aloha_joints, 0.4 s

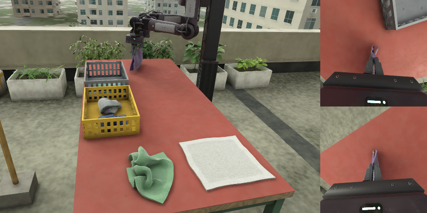R joints -12 4 -20 107 20 -90 97, 386 -135 941, 7 3 -100, -99 12 -6, 4. L joints -4 2 -25 100 16 -91 92, 412 84 941, 6 -4 -100, 99 -12 6, 5. Torso joints 940. Base. Camera 218 1687 1391, 0 -89 -47, -100 -3 5
[-0.077, 0.030, -0.440, 1.741, 0.287, -1.587, 1.603, 0.05, -0.212, 0.071, -0.346, 1.870, 0.355, -1.570, 1.688, 0.03, 0.940, 0.000, 0.000, 0.000]

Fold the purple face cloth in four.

[-0.057, 0.021, -0.437, 1.725, 0.287, -1.586, 1.600, 0.06, -0.189, 0.071, -0.346, 1.856, 0.355, -1.573, 1.688, 0.01, 0.940, 0.000, 0.000, 0.000]
